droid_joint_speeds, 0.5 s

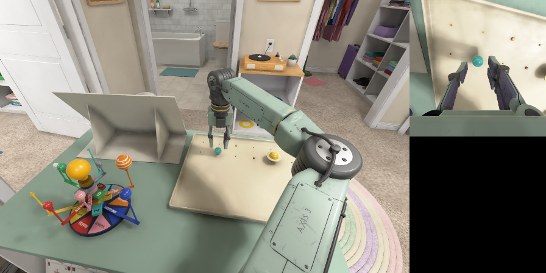R joints 50 99 -85 80 -82 97 34, 804 -101 68, 0 0 -100, -5 -100 0, 42. Torso joints 537. Base. Camera 242 -6 531, 79 -6 -61, -7 -100 0

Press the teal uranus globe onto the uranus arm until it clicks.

[0.01, -0.08, -0.07, 0.05, -0.06, -0.08, 0.02, 0.65, 0.000, 0.000, 0.000, 0.000]
